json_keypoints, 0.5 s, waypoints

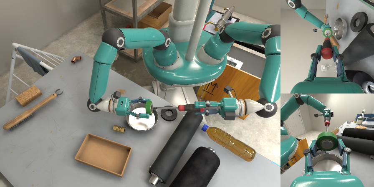R 450 -339 124, 29 96 5, 96 -29 0, 60. L 511 -147 176, -28 -93 -23, 14 19 -97, 31. Camera 846 -436 814, -57 9 -82, 16 99 0
{"right": {"points": [416.0, -453.9, 118.1, 412.1, -327.6, 124.2, 488.7, -350.5, 123.8]}, "left": {"points": [544.7, -34.7, 203.4, 514.3, -141.6, 151.4, 507.0, -151.4, 201.2]}}

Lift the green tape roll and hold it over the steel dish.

{"right": {"points": [416.0, -453.8, 118.2, 416.5, -328.9, 124.4, 484.2, -349.1, 124.0]}, "left": {"points": [537.7, -57.5, 198.0, 505.1, -167.5, 161.4, 502.2, -171.4, 181.2]}}
